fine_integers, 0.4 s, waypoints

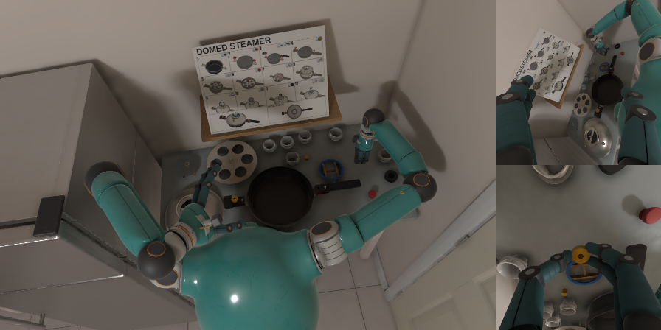R 456 -473 936, -1 9 -100, -100 10 2, 18, tips 0 -16 145, 12 18 146, -12 19 147. L 103 10 1434, 70 -55 -45, -67 -29 -68, 126, tips 0 75 145, 12 -74 147, -12 -74 147. Base. Camera -279 -93 2178, 53 5 -85, -11 -99 -12
45585,-47344,93588,-20740,22852,1148,1779,0,-1627,14533,1151,1782,14625,-1152,1941,14683,10275,969,143398,-18646,18024,-15856,12610,0,7513,14545,1151,-7407,14654,-1151,-7407,14654,0,0,0

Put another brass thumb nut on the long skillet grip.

43040,-43040,94588,-27717,14206,1454,278,0,-351,14034,1151,824,14348,-1152,749,14291,10275,937,143400,-18700,17911,-15857,12610,0,7515,14544,1151,-7406,14654,-1151,-7407,14654,-2,6,0
